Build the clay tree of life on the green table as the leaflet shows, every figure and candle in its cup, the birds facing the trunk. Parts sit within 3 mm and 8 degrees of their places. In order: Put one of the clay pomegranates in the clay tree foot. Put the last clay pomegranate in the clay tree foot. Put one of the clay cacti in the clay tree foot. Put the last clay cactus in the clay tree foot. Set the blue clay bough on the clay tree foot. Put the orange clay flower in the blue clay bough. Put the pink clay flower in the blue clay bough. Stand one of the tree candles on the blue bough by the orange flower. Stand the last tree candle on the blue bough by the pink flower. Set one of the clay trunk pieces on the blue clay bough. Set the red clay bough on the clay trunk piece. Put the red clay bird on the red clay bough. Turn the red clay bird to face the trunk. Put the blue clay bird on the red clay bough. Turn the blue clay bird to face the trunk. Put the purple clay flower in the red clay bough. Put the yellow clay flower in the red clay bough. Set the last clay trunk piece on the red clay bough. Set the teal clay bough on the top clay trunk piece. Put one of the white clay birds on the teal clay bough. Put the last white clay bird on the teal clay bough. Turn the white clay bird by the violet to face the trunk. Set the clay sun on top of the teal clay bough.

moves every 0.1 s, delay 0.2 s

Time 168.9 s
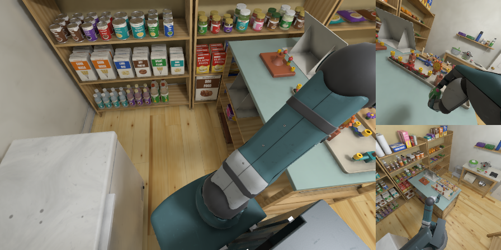C555 R640667355512592539596480518015t515525624i515564625m506545563e567551304 E471554

B564495416
B564495415
B564495417
B563495418
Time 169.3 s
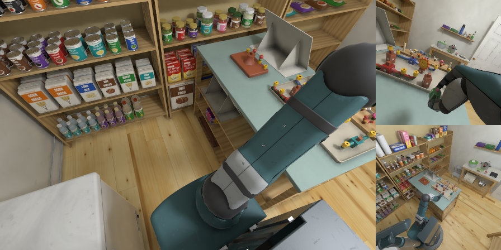C555 R640667355512592538596480518015t515525624i515564625m506545563e568551302 E471554

B561495420
B558495423
B556495427
B553496432
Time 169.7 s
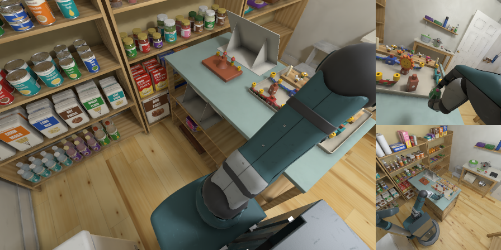C555 R640667355512592538596480518015t515525624i515564625m506545563e568551302 E471554

B549496438
B545497442
B540497448
B535497455
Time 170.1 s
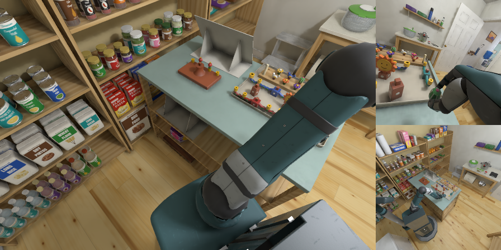C555 R640667355512592538596480518015t515525624i515564625m506545563e568551301 E471554

R500500500 B530498463
B525498472
R500499500 B519499479
B512499486
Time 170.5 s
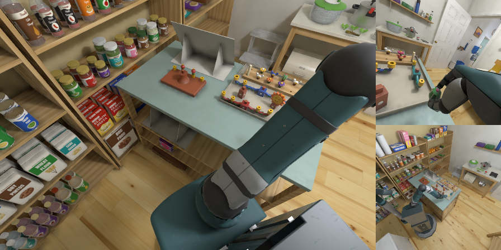C555 R640667355512592538596480518015t515525624i515564625m506545563e568551302 E471554

R500500500 B506499493
B502499494
B500499487
B499499473
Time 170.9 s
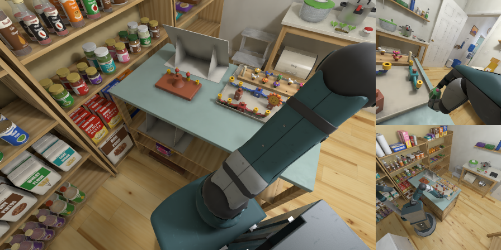C555 R640667355511592539596480518015t515525624i515564625m506545563e568551302 E471554

R500499499 B500499459
B500499448
R500500500 B500499440
B499499432
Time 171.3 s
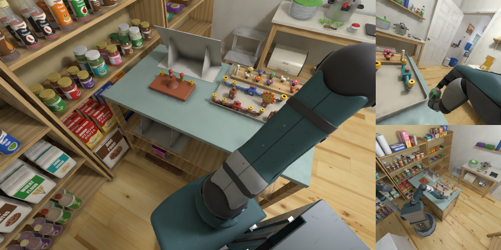C555 R640667355511592539596480518015t515525624i515564625m506545563e567551302 E471554

R501500499 B499499426
B500499423
B500499421
B499499423
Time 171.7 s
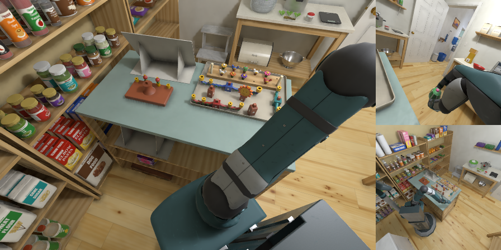C555 R640667355511592538596480518015t515525624i515564625m506545563e568551302 E471554

B499499426
B499499431
B499499438
B499499448
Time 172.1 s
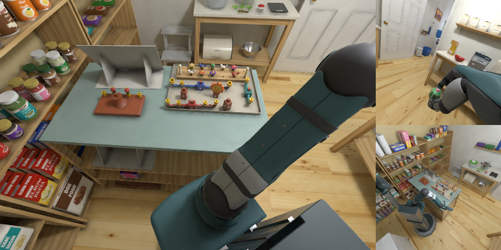C555 R640667355511592538596480518015t515525624i515564625m506545563e569551301 E471554

B499499459
B499498472
R499500500 B499498484
R499500501
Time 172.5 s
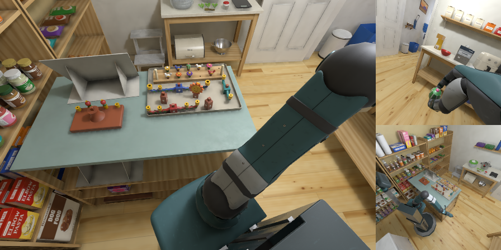C555 R640667355511592539596480518015t515525624i515564625m506545563e568551302 E471554

hold
hold
hold
R489500502500498500500 B500500500
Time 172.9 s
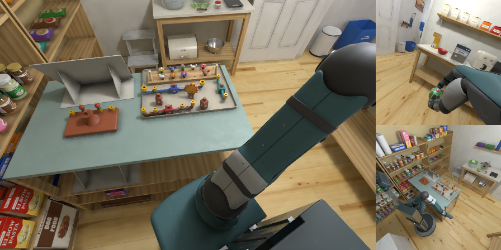C555 R640667355511592539596480518015t515525624i515564625m506545563e568551302 E471554

R476500505500496500500
R464499508500494500500
R455499510500493501500
R446499512500491501500
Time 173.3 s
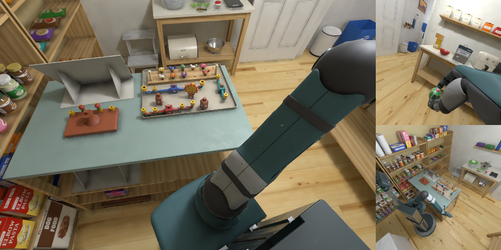C555 R633667356510592539596480522015t515525624i515564625m506545563e566550302 E471554

R439500514500489501500
R436500515500487501500
R437499518500486501500
R440499526500485501500
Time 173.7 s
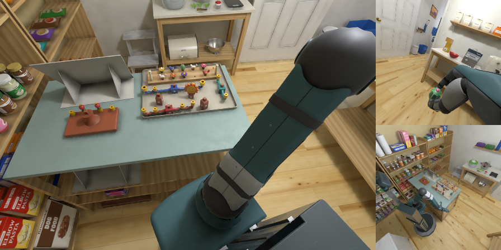C555 R610667361504592540592481535015t515525624i515564625m506545563e557546302 E471554

R442500534500484501500
R442500536500483501500
R440499534500483501500
R438499531500483501500
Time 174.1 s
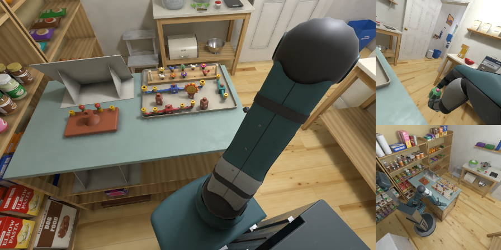C555 R589666370496592539584481552015t514525624i515564625m506545563e548543304 E471554

R436499527500483501500
R435499523500483501500
R433499519500483501500
R432499515499483501500
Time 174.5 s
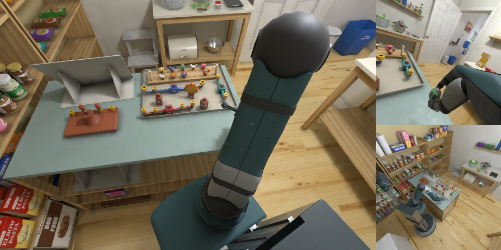C555 R561666383485592536567482572015t514525624i515564625m506545563e541543308 E471554

R431499511499483501500
R431499506500483501500
R431499502500483501500
R431500498500483501500
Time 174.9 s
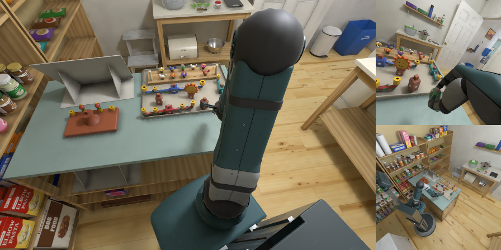C555 R538666387478592531550483585015t514525624i515564625m506545563e532543310 E471554

R431500495499483501500
R431499496499483501500
R431498500500484501500
R431499506500485501500
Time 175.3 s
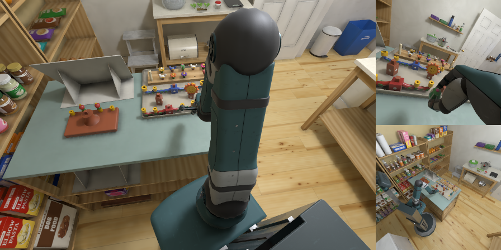C555 R507666386470593523525484596015t514525624i515564625m506545563e524543310 E471554

R431500512499486501500
R431499514499486501500
R432499513500487501500
R433499513500488501500
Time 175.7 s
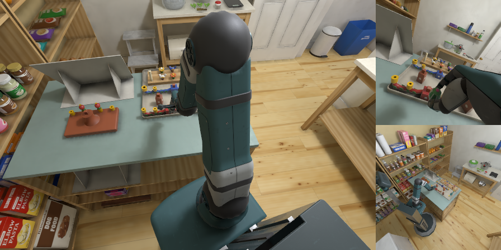C555 R480666389466593515504485599015t514525624i515564625m506545563e516545312 E471554

R432499513499489501500
R432499513499490500500
R433499513500490500500
R434499513500491501500
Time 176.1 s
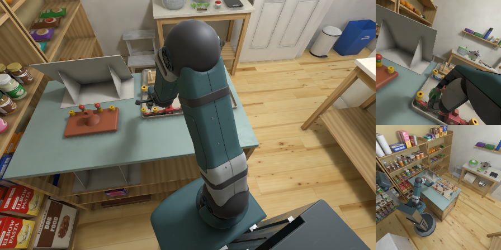C555 R453666395463593508487487598015t514525624i515564625m506545563e505550317 E471554

R434499513500492501500
R436499513500492500500
R440500512500493500500
R448501511500495501500
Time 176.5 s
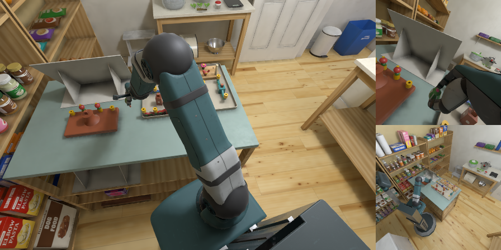C555 R425665400463593503475487596015t514525624i515564625m506545563e494557322 E471554

R456501509500496501500
R467501507500497501500
R478502505
R488504503500499501500
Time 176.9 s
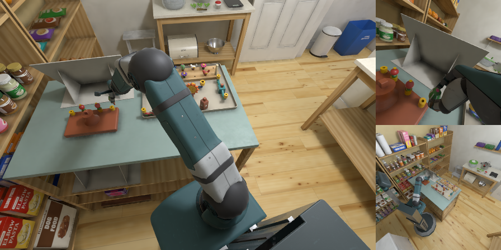C555 R405666404463593499468488594015t514525624i515564625m506545563e484567326 E471554

R495505501
R498505500
R500504500
R500502500
